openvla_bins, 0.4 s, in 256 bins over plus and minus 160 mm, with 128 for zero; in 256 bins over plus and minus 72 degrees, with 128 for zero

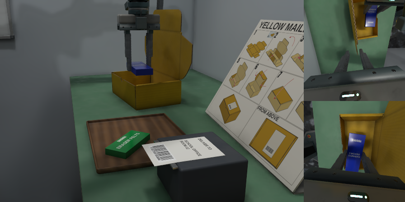R -42 -113 992, 0 96 27, 96 -7 26, 54. L 1 -295 1145, -6 96 26, -91 5 -41, 39. Base. Camera 290, -1 -96 -29

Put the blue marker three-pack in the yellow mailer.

129 177 153 128 122 126 102 128 128 128 128 128 128 79 128 128 128
